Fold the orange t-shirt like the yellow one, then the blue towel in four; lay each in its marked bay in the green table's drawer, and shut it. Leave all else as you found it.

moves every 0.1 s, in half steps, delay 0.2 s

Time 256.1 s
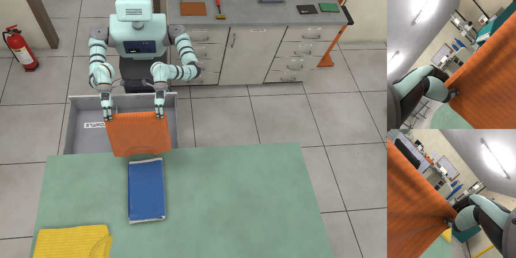C561 R423775417504589455508455411004t513535602i518551605m502551605e390804493 L478775421504589455492546589003t514465603i517449605m502450604e517789506

hold
hold
hold
hold
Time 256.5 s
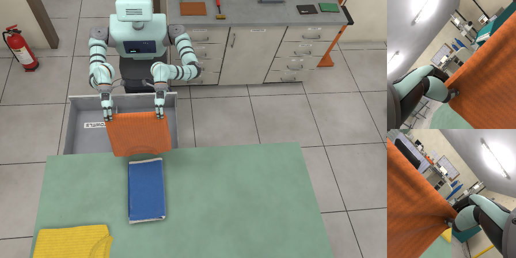C561 R423775417504589455508455411004t513535602i518551605m502551605e390803493 L478775421504589455492546589003t514465603i517449605m502450604e517789506

hold
R499500516 L499498516
R500502530 L500502530
R499504536502500500500 L501504538
R499508538 L501506540502498500500
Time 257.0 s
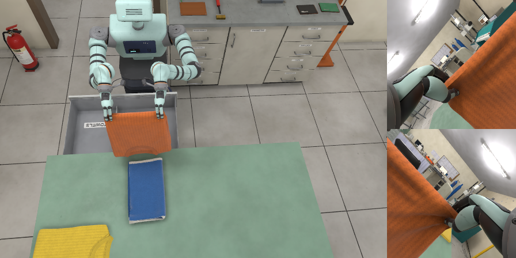C561 R423775419504589455508454411004t513535602i518551605m502551605e390806494 L478775423504589454492546589003t514465603i517449605m502450604e519791506

R499512536 L499510538
R499516532502500500500 L497514532504500500500
R500522526 L498520526
R498526520502500500500 L498526520
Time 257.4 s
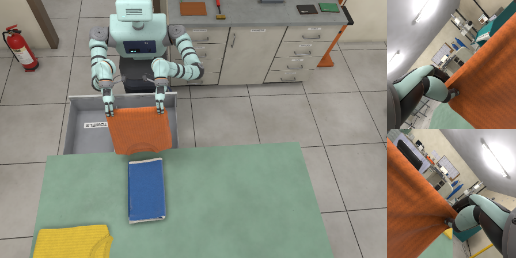C561 R423778426504589455508455411004t513535602i518551605m502551605e392812495 L478778431504589455492545589003t514465603i517449605m502450604e523794507

R497536516504500500500 L499534516502500500500
R499544512 L497544514
R499548510 L497550510504500500500
R497552508502500500500 L499552508
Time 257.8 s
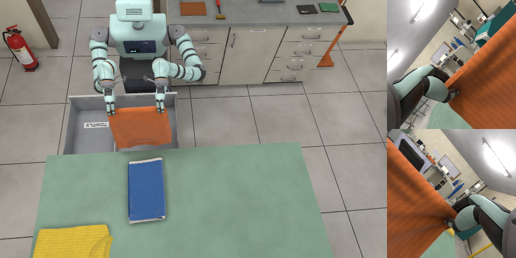C561 R423786430504590457508457410004t513535602i518551605m502551605e392821497 L478786435504590456492544590003t514465603i517449605m502450604e526800509

R498552504 L500552504
R500550502502500500500e479532510 L500550502
R500548500502500500500 L500548500502500500500
R498548498 L500548500
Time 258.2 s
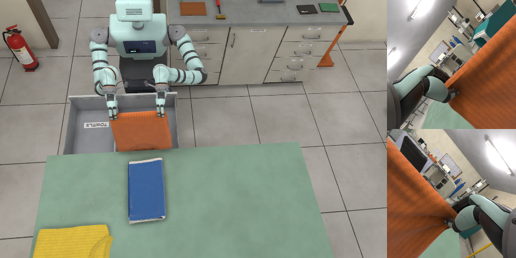C561 R423798431504591458508458410004t513535602i518551605m502551605e389830500 L478798436504591458492542590003t514465603i517449605m502450604e528808510

R500546498502500500500 L498548500502500500500
R500544498 L500546498
R500544498502500500500 L500542498502500500500
R498542498504500498500 L500540498504500500500e502514504
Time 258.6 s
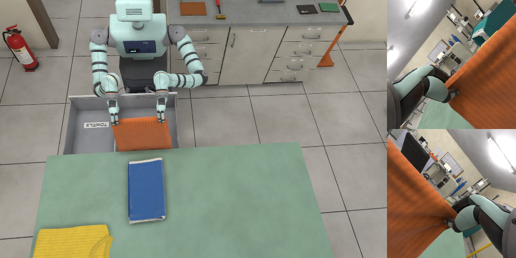C561 R423810430504591459508459409004t513535602i518551605m502551605e386837503 L478810435503591459492541591003t514465603i517449605m502450604e530814512

R498538496 L500538496e502512504
R500534494502500500500 L500536494502500500500
R500530494 L500530494
R498528496502500500500 L500528496502500500500
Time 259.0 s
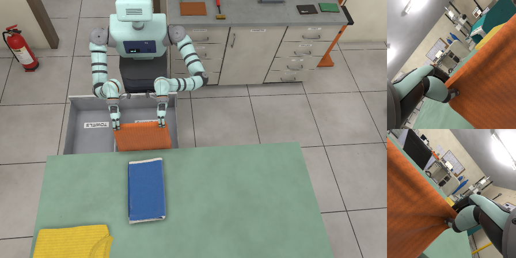C561 R423820428504592461508461408004t513535602i518551605m502551605e383841505 L478820434504592461492539592003t514465603i517449605m502450604e530818513

R500524496 L498524496
R500520496 L500520496
R498510500
L500500502
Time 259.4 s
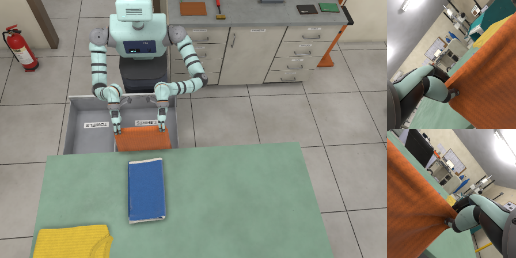C561 R423827427504593462508462408004t513535602i518551605m502551605e382843507 L478826432503593462492538592003t514465603i517449605m502450604e530821514

hold
hold
hold
hold
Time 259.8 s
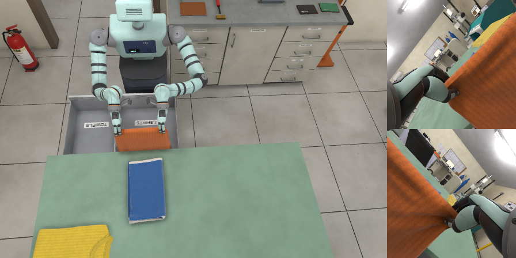C561 R423828427504593462508462408004t513535602i518551605m502551605e382843507 L478828432503592462492538592003t514465603i517449605m502450604e530821514

hold
L498496502
hold
hold
hold
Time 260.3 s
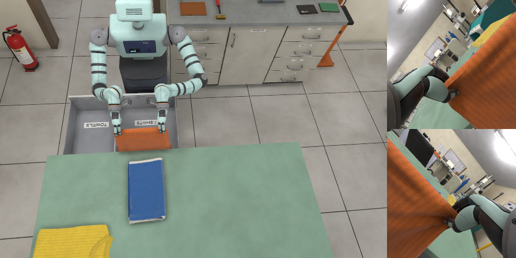C561 R423828427504593462508462408004t513535602i518551605m502551605e382843507 L478828431503592462492538592003t514465603i517449605m502450604e530821514

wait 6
R500496502e471482488
Re442464477
Re432450474
Re432440476
Re436434479
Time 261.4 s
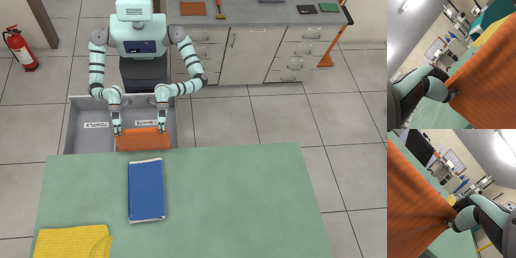C561 R423828426503592462508462408004t513535602i518551605m502551605e371837504 L478828431503592462492538592003t514465603i517449605m502450604e530821514

Re443430481 L500496504502500500500
Re465448489
hold
hold
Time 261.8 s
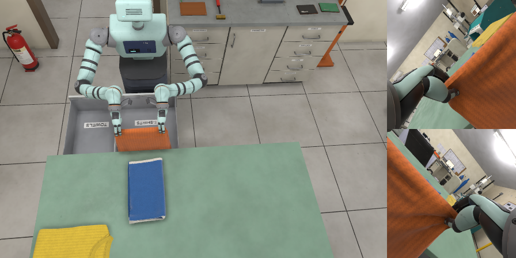C561 R423828426503592462508461408004t513535602i518551605m502551605e360824500 L478828432503593463492537592003t514465603i517449605m502450604e530821514

R500498504502500500500
hold
R500496502
hold
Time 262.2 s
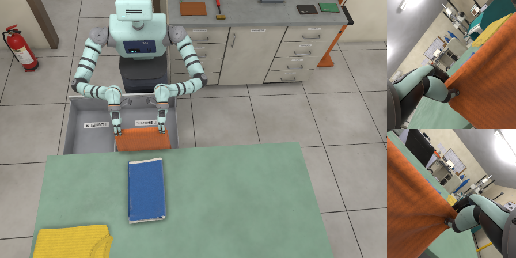C561 R423828427503593463508463408004t513535602i518551605m502551605e360824500 L478828431503593463492537592003t514465603i517449605m502450604e530821514

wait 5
R501500492 L501500490
R502506480 L502506480
R502510480 L502510480
R501514486 L501514486
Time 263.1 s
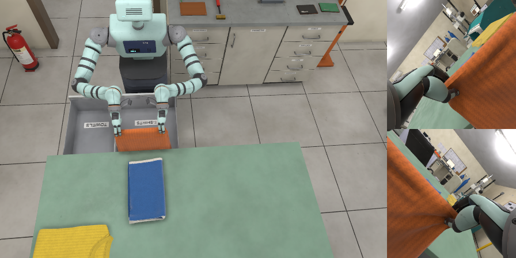C561 R423828425503593463508463408004t513535602i518551605m502551605e361823500 L478828430503593463492537593003t514465603i517449605m502450604e529820513

R500518498 L500520498
R497526508 L499526508
R499530514 L499528514
R499530518 L499530518
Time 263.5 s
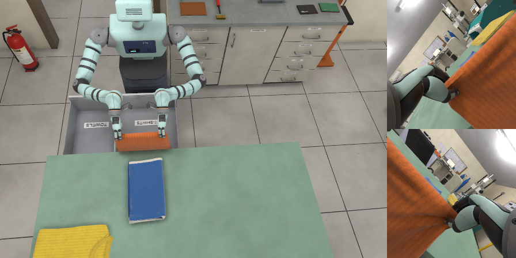C561 R423833422503593463508463408004t513535602i518551605m502551605e361826500 L478833427503593463492537593003t514465603i517449605m502450604e528823514

R498530524502500500500 L500530522
R498528528 L498528528502500500500e509516511
R497528534504500500500 L497528534504500500500e511516511
R495528538 L497528538504500500500e509520513
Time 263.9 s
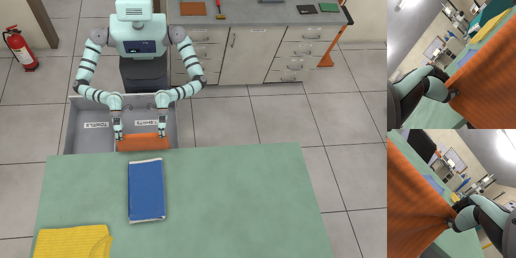C561 R423841426503593463508463407004t513535602i518551605m502551605e359831503 L478841431503593463492537593003t514465603i517449605m502450604e530827517

R495526538504500500500 L497528540504498500500e509522515
R497528540504500500500e487514515 L497528540504500500500
R497530540506500500500 L497530538506500500500
R497530540506500500500 L497530540506500500500
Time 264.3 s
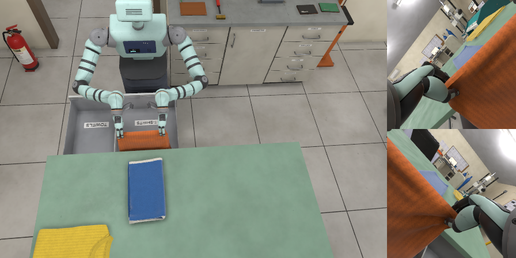C561 R422848434503594466509466406004t513535602i518551605m502551605e355836507 L477848439503594466491534593003t514465603i517449605m502450604e533832521

R497532540506500500500 L497530540506500500500
R497530538506500500500 L497530538506500500500
R497528538506500500500 L497530540506500500500
R497528540506500500500m502487494 L497530540506500500500
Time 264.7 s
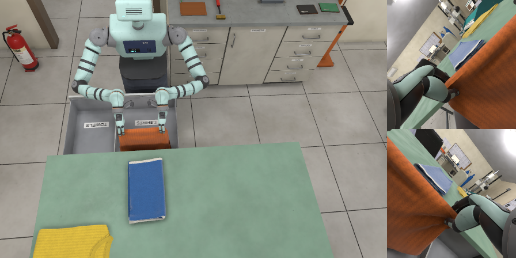C561 R422855443503595470509470405004t513535603i518551605m502551605e353840511 L477855448503595470491531595003t514466603i517450605m502450604e535837525

R497530540506500500500 L497528540506500500500
R497530540506500500500 L495528538506500500500
R497526538506500500500 L497528536506500500500
R497526536508500501500e491510511 L497526536508500501500e503512512
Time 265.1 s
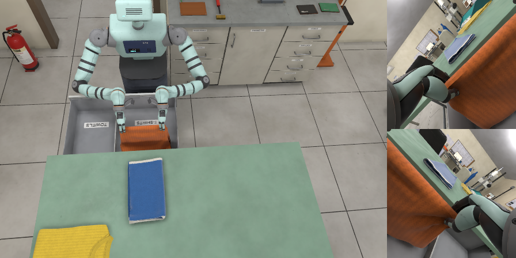C561 R421863451503596474509474404004t514535603i518551605m505551605e351845516 L476863456502596474491526596003t514466603i517450605m502450604e536842529

R497526534510500501500 L497524536510498501500e503510510
R495524532508500501500 L497524534508500501500
R497522534508500501500 L497524532508500501500
R497522532508500501500 L498522530508500501500
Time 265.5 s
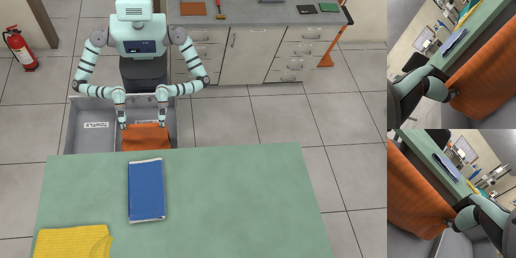C561 R420869459502598479509479403004t514535603i519551605m505551605e349848519 L475869464502598479491521597003t514466603i517450605m502450604e537845533

R498520528508500501500 L498520530508500501500
R498518526506500500500 L498518528508500501500
R498516526506500500500 L498516524506500500500
R498514524506500500500 L498514522506500500500
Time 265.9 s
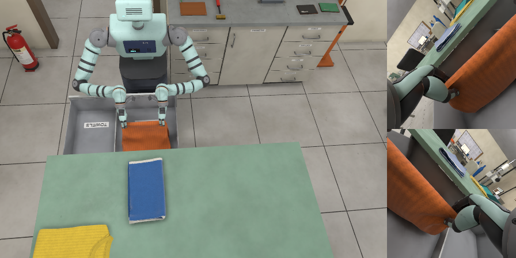C561 R419875466502599485509485402004t514534603i519551605m505551605e348851523 L474875471501599485491515598003t514466603i517450605m502451604e537848536

R498512522506500500500 L498514522
R499512518 L498512520504500500500
R499506510502500500500
L500498504
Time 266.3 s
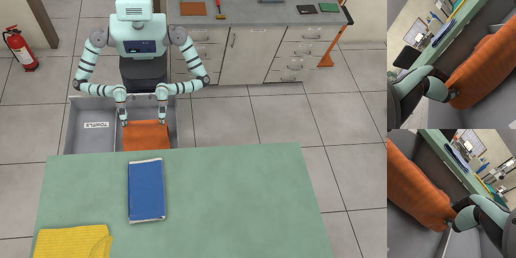C561 R419879471501599489509489401004t514534603i519550605m505551605e347853525 L474879475501599489491511599003t514466603i517450605m502451604e537850538

hold
R500496502
hold
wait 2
R500498500
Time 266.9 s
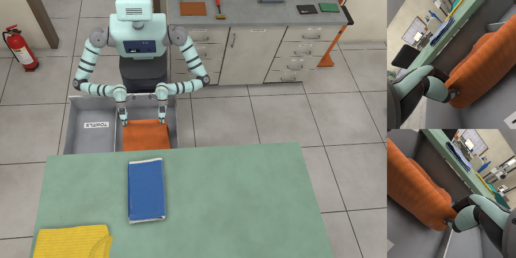C561 R419879471501599490509490401004t514534603i519550605m505551605e347853525 L474879476501599490491510599003t514466603i517450605m502451604e537850539

hold
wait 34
R499502508502500500500 L499502508502500500500
R499508516504500500500 L499508516504500500500
R498512520504500500500 L498514520504500500500
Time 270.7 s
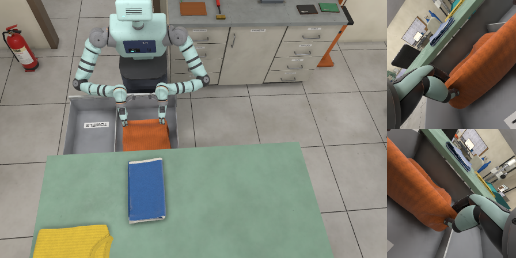C561 R419880471501600490509490401004t514534603i519550605m505551605e347853526 L474880477501600490491510599003t514466603i517450605m502451604e537851539

R498514522506500500500 L498516522506500500500e502504504
R498518526506500500500t505533480 L498516524506500500500e502504504
R498520526506500500500 L498520526508500501500e499508510
R496520528508500501500 L498522530508500501500e499508512
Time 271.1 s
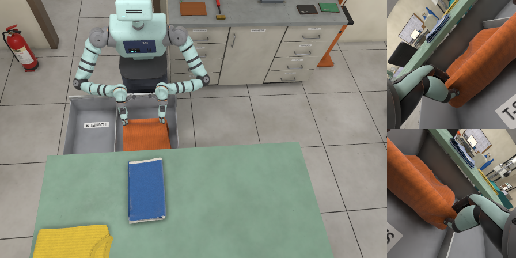C561 R419884476501600494509494401004t514534603i519550605m505551605e347855528 L473884481500600494491506599003t514466603i517450605m502451604e538852541

R496522530508500501500m499487494 L498522530508500501500
R497526532508500501500e495504510 L498524530508500501500
R497526532510500501500 L495526532510500501500
R498524530510500501500 L496524530510500501500
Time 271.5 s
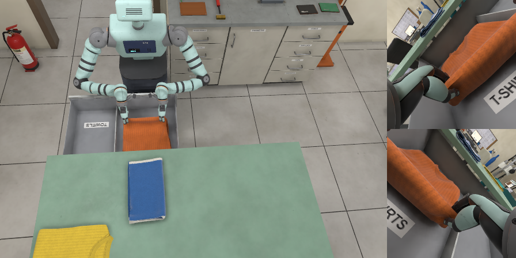C561 R418890483501600500509500400004t514534603i519550605m504550605e346857531 L473890488500600500491500600003t514466603i517450605m502451604e538854544

R498524528510500501500i498475487 L498524528508500501500
R498524526508500501500 L498524528508500501500
R498522526508500501500 L498522526508500501500
R498520522508500501500 L498522522508500501500
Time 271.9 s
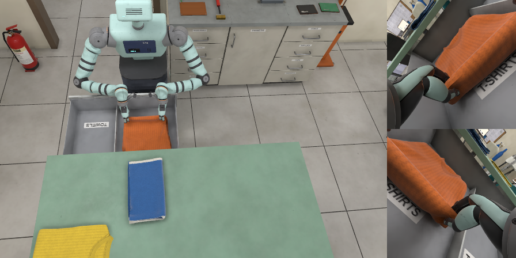C561 R417896489500600507509507401004t513534603i518550605m503550605e345859535 L472896494499600507491493599003t514466603i517450605m502451604e538857548

R499520518508500501500 L499520518508500501500
R499518516506500500500 L499518516506498500500
R499514514504500500500 L499514512504498500500
R497506508 L499506508
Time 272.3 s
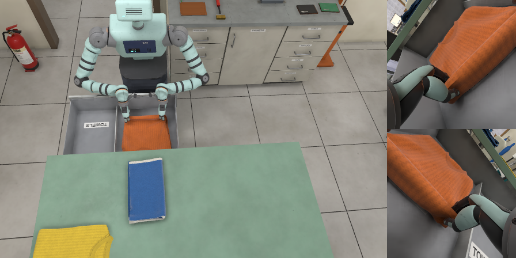C561 R417901493499599513509513401004t513534603i517550605m503550605e345860537 L472901498499599513491487599003t514466603i517450605m502451604e537858550

hold
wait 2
R500498502
hold
L502498500
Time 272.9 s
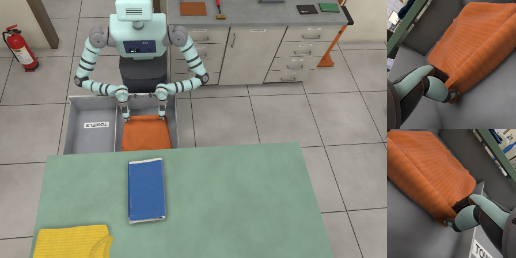C561 R417902494499599514509514401004t513534603i517550605m503550605e345860538 L472902499499599514490486599003t514466603i517450605m502451604e537859550

hold
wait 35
Rt504528484i499479490m501490495 Lt503472484i499521490m502509496
R500496504502500500500t503525487i499481492m501491496 L500498504502500500500t502475487i500519492m501508497
Rt502518492i499485494m500493497 Lt501481491i499514494m501505498
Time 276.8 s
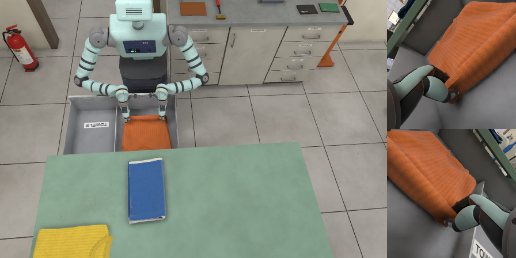C561 R417902494499599514509514401004t513534603i518550605m503550605e345860538 L472902499499599514490486599003t514466603i518450605m503451604e537859550

R500498504t500505498i499494498m500498499 L500496504t499495498i500505498m500501500
R500498506502500502500t499492501i498504500m499505500 L500496506502500500500t499509501i504496500m500494501
R499496508t499494501i500502500m500502500 L500496506t499507501i502498500m500497501
R500496506502500500500t499488500i500508500m500507500 L500496506502500500500t498512501i502492501m500492501
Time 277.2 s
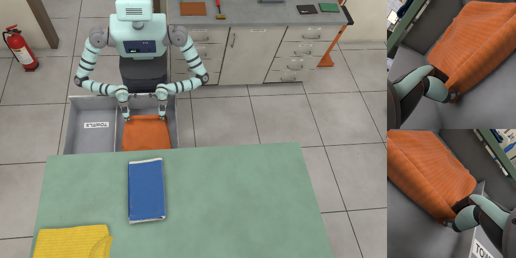C561 R417902495499599515509515402007t513531604i518551605m504551605e345861538 L472902500499599515491485598007t514469604i517449605m503449604e537859551

R500496506t499493500i500504500m500502500 L500496506t499508500i501496501m500496501
R500496506502500500500t500491500i500507500m500507500 L500498506502500500500t500509500i501493500m500492500
Rt500498500i500502500m500502500 L500498506t500501500i500499500m500499500e502494494
R500498504t501494500i500506500m500507500 Lt500504500i500495500m500495500
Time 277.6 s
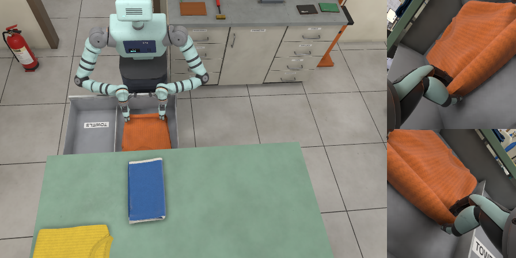C561 R416902496498599517509517402023t512521604i518557605m503556605e345861538 L472902501499599517491483598024t512480605i518443606m503443605e537859551

R500498506502500500500t500495500i500506500m500506500 L500496504502500500500t500505500i500494500m500494500
R499496510504500500500 L499496510504500500500
R499494512506500500500t500497500 L499494514506500500500m500497500
R499492514508500501500 L499492514508500501500
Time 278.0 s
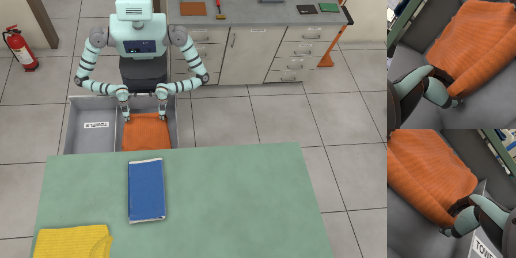C561 R416902497498598518509518402036t512515604i518564605m503563605e345861538 L472902502498598518491482598035t512484605i518437605m503436605e537858550

R499488516510500501500 L497488516510500501500
R499484518510500501500 L499484518510500501500
R498480520510500501500e501496492 L498478520510500501500
R498470522510500501500 L498470522510500501500
